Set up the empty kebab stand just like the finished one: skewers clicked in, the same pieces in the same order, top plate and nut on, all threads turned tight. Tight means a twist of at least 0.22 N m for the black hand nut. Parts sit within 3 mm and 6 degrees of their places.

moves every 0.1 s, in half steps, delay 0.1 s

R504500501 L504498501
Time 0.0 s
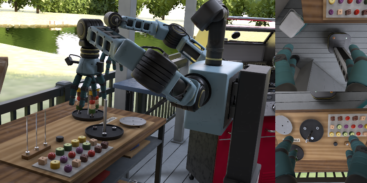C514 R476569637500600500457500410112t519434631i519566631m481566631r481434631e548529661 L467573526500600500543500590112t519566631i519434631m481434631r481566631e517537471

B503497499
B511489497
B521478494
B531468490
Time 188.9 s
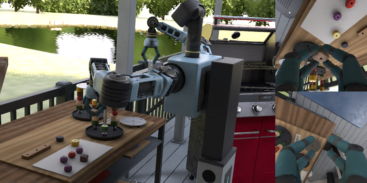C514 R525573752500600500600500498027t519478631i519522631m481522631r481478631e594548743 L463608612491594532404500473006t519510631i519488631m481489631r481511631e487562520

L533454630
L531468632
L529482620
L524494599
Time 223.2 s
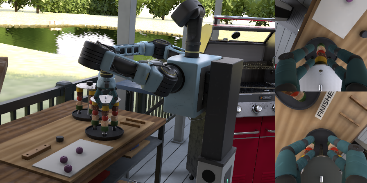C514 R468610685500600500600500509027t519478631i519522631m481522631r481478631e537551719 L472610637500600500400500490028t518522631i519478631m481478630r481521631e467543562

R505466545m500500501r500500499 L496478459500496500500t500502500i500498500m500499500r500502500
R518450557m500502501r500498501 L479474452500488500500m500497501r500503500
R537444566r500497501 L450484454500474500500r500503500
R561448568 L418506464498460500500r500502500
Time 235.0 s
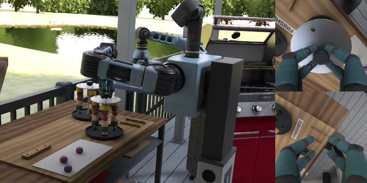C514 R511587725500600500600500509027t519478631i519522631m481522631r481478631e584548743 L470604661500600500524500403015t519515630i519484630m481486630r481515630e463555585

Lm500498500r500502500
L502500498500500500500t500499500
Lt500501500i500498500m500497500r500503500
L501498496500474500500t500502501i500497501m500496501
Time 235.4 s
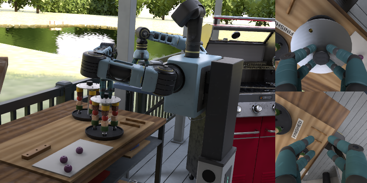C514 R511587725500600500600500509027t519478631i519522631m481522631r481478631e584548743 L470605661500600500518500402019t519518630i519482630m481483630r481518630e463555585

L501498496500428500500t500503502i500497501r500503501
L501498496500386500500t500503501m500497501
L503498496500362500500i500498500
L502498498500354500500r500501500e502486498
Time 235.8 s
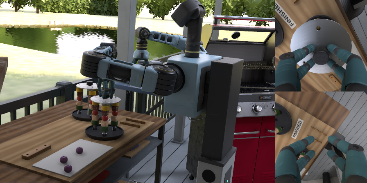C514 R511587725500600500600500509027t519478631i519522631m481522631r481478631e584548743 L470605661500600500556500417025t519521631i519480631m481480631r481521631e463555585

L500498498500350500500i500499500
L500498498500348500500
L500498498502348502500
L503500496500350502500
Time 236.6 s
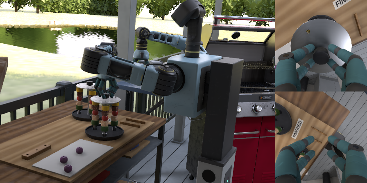C514 R511587725500600500600500509027t519478631i519522631m481522631r481478631e584548743 L470604661500600499576500565027t519522631i519479631m481479631r481522631e464551585

L500498498500350500500
L503500496500350500500
L503498496500350502500
L503498496500350502500e506478501
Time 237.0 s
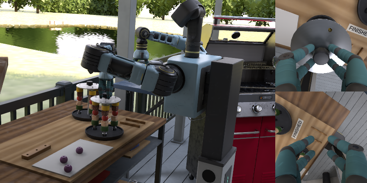C514 R511587725500600500600500509027t519478631i519522631m481522631r481478631e584548743 L470604661501600500501500600027t519522631i519479631m481479631r481522631e465549584

L500498498500350500500
L500500498500350500500
L500500498500348500500
L501500496500348500500
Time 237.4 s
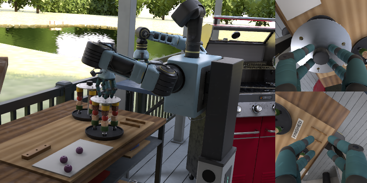C514 R511587725500600500600500509027t519478631i519522631m481522631r481478631e584548743 L470604661500600500426500567027t519522631i519479631m481479631r481522631e466545584

L500498498500348500500
L503498496500350500500t500496500i500505500m500505500r500495500
L502498498500350500500e510476503
L502498498500350500500t500496500i500505500m500506500
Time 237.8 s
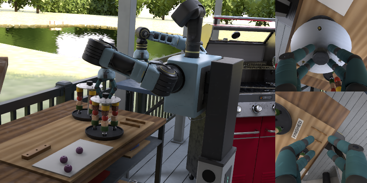C514 R511587725500600500600500509027t519478631i519522631m481522631r481478631e584548743 L470604661500600500401500488023t519520631i519481631m481481631r481520631e466543584

L501500496500348500500t500496500i500505500m500506500r500495500
L501500496500374500500t500496500i500505500m500506500r500495500
L501498496500420500500t500501500i500505500m500501499
Lt500501500i500505500r500495500
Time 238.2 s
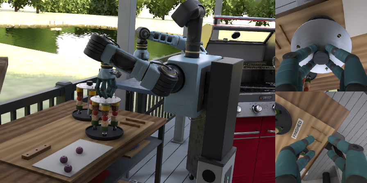C514 R511587725500600500600500509027t519478631i519522631m481522631r481478631e584548743 L470604661500600500438500421015t519516631i519485631m481484632r481515631e468539585

L501500496500488500500i500506500m500501499r500494500
Li500507499
Li500508499r500493499
Li500509499r500492499
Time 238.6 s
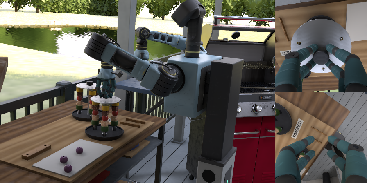C514 R511587725500600500600500509027t519478631i519522631m481522631r481478631e584548743 L470604661500600500447500416015t519517631i519486633m481483632r481514633e468538585

L501500496500508500500r500491498
L501502496500544500500i500509498r500490498
L501502496500588500500t500493498i500516493m500512496r500485494
L500502498500620500500t500487494i500526486m500521490r500476487
L501502496500636500500t500483492i500532480m500528485r500468481
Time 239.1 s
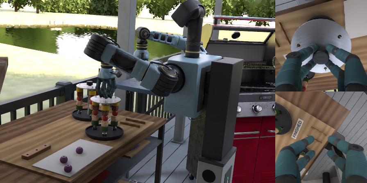C514 R511587725500600500600500509027t519478631i519522631m481522631r481478631e583548743 L470604661500600500432500427013t519516631i519487634m481484631r481513633e468539585

L501500496500640500500i500531481
L501500496500640500500m500524487e494516501
L501498496500640500500
L501498496500640500500m500523488
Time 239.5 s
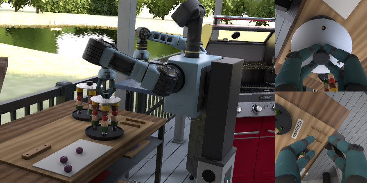C514 R511587725500600500600500509027t519478631i519522631m481522631r481478631e584548743 L470605661500600500400500495006t520511629i519490632m481489630r481511632e466543584

L499498496500640500500r500471483
L499498496500640500500
L498498498500640500500
L500498498502640500500
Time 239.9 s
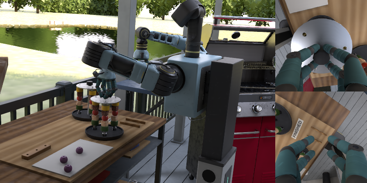C514 R511587725500600500600500509027t519478631i519522631m481522631r481478631e584548743 L470605661500600499426501568005t520511629i519490632m481489630r481511632e466546584

L500498498502642500500
L500498498502642500500e498510502
L500498498500642500500
L500498498500640500500
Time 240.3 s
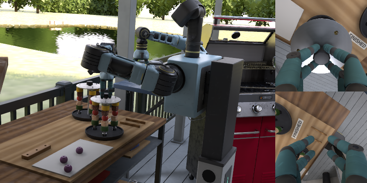C514 R511587725500600500600500509027t519478631i519522631m481522631r481478631e583548743 L470605661500600500496500600005t520511629i519490632m481489630r481511632e465549584

L500498498500640500500
L500498498500640500500
L502498498500640500500
L502498498500640500500
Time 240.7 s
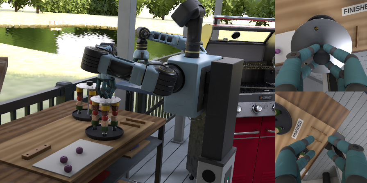C514 R511587725500600500600500509027t519478631i519522631m481522631r481478631e583548743 L470605661500600499569500573005t520511629i519490632m481490630r481511632e464551584

L502498498502640500500e498508500
L502498498502640498500
L502498498500640500500
L503498496500640500500
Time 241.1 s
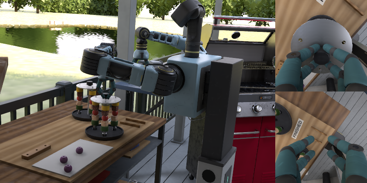C514 R510587725500600500600500509027t519478631i519522631m481522631r481478631e584548743 L470605661500600500600500503005t520511629i519490632m481490630r481511632e464552584

L503498496500640500500
L503498496500642500500t499488495i500529483m500522488
R503498496 L503498496500642500500t499493498i500520489m500515493r500479489
L503498496500634500500t499503501i500503496m500501499r500497496
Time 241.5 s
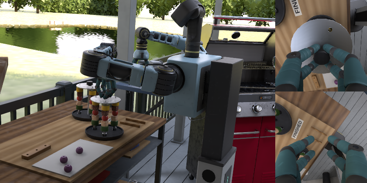C514 R511588725500600500600500509027t519478631i519522631m481522631r481478631e584548743 L470605661500600500572500431005t520511629i519490632m481490630r481511632e463554584

L503498496500596500500t499509502i500490499m500490501r500509499
L503498496500554500500t499510502i500489499m500489501r500510499
Lt499510502i500489500m500488502r500510500
Lt499505501m500492501
